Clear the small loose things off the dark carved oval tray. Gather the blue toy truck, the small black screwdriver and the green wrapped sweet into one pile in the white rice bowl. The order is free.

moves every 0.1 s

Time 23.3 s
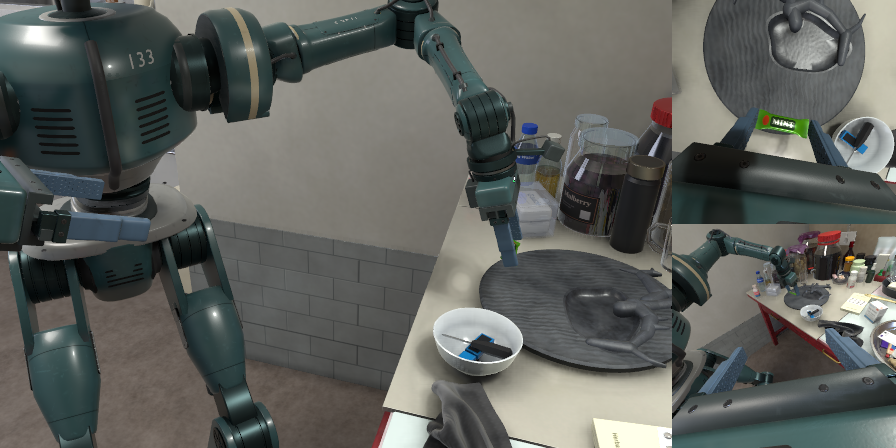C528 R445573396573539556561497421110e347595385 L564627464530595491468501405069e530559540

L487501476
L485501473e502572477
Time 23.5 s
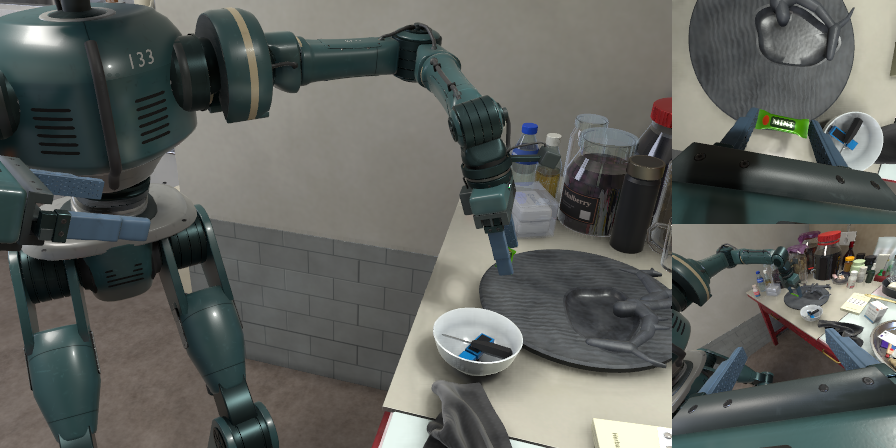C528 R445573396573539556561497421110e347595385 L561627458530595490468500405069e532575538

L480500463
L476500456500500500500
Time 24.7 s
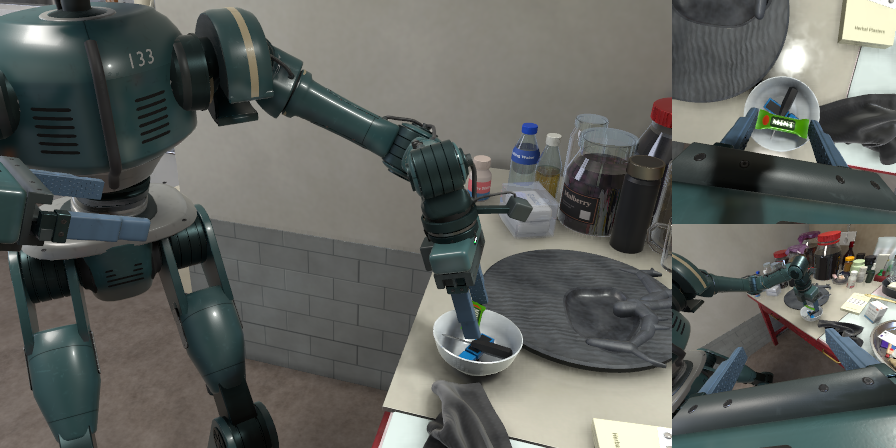C528 R445573396573539556561497421110e347595385 L544631429530595490469500405069e529603505

L500511500
L500514500
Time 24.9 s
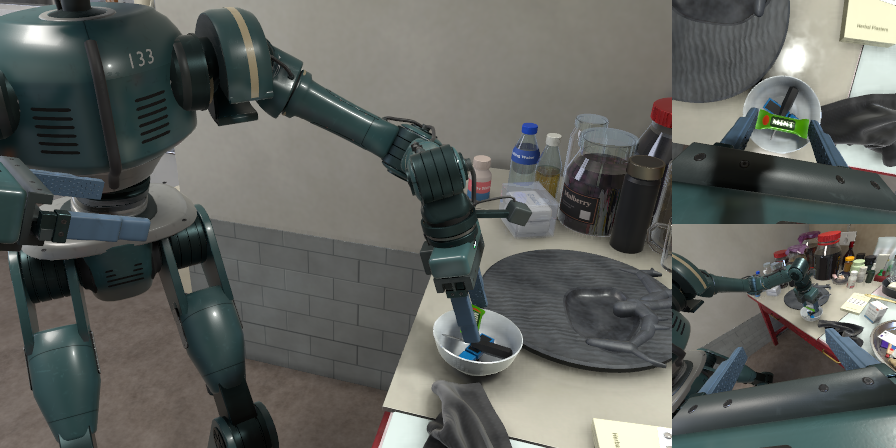C528 R445573396573539556561497421110e347595385 L544633429530595490469500405069e529604506

L500513500
L500511499
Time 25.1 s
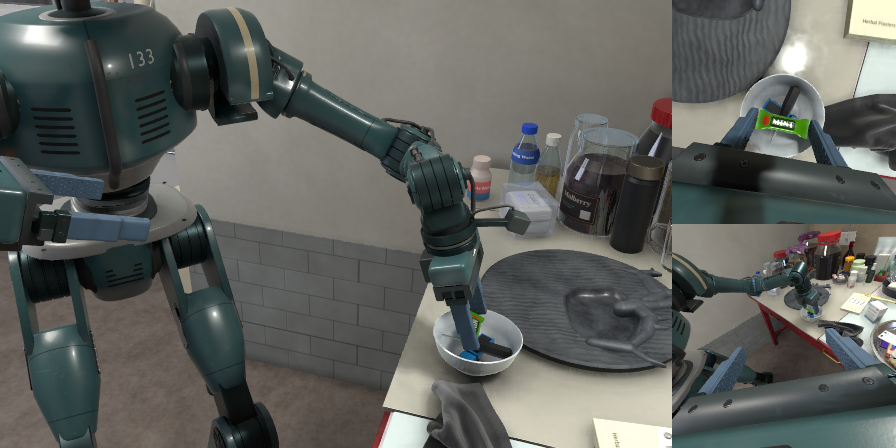C528 R445573396573539556561497421110e347595385 L544636429530595490469500405069e528605506

L499510499500500500510
L499506500500500500508
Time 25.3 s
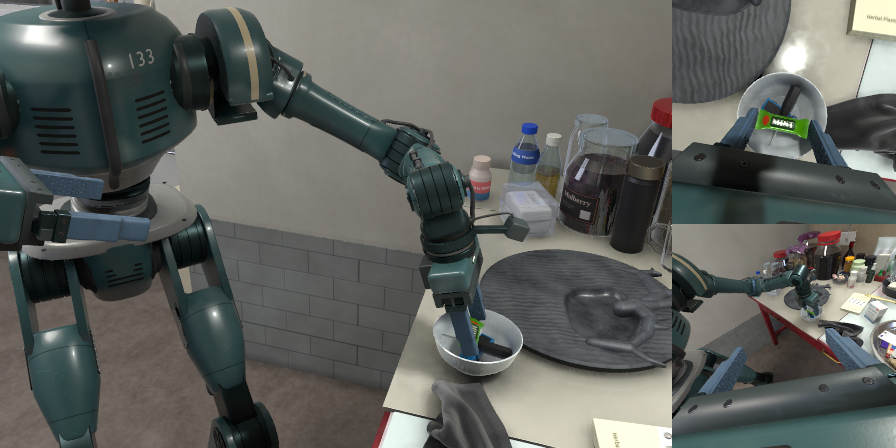C528 R445573396573539556562497421110e347595385 L544639429530595490469500405071e528606507

L500501500
hold
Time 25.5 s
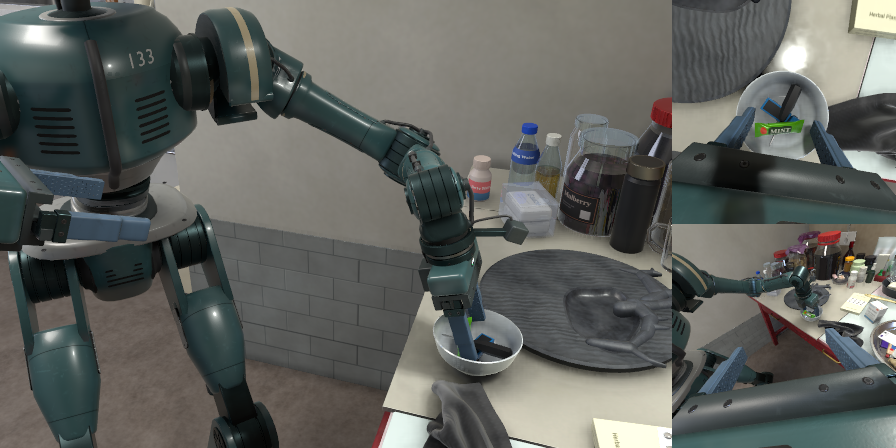C528 R445573396573539556562497421110e347595385 L544639429530595490469500405077e528606507

hold
hold
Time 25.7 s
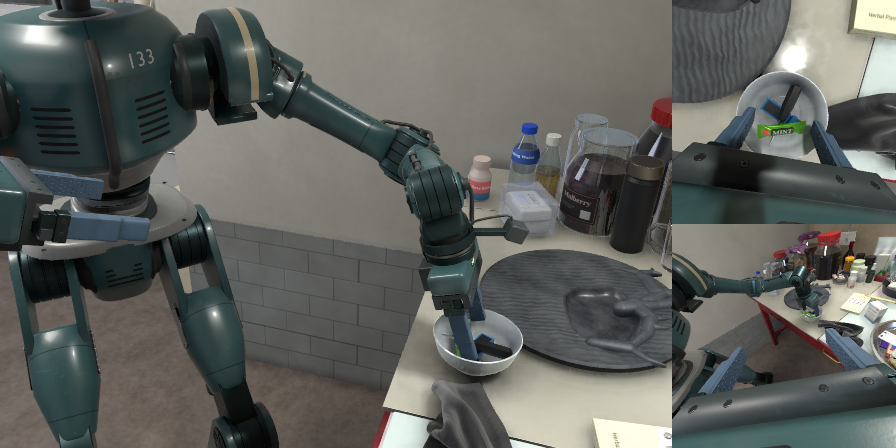C528 R445573396573539556562497421110e347595385 L544639429530595490469500405077e528606507

L500493500
L500484500500500500533
